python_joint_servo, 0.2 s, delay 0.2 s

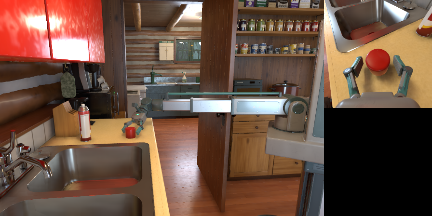R joints -19 89 206 147 59 -77 96, 805 454 945, -7 86 -50, 100 8 0, 78. Torso joints 591. Base. Camera 133 1309 1300, 47 -86 -20, -88 -48 0
arm.servo_j([-0.323, 1.545, 0.206, 0.147, 1.036, -1.347, 1.673])
arm.gripper.move(0.078)
torso.move(0.591)
base.move(0.000, 0.000, 0.000)

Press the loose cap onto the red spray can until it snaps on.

arm.gripper.move(0.044)
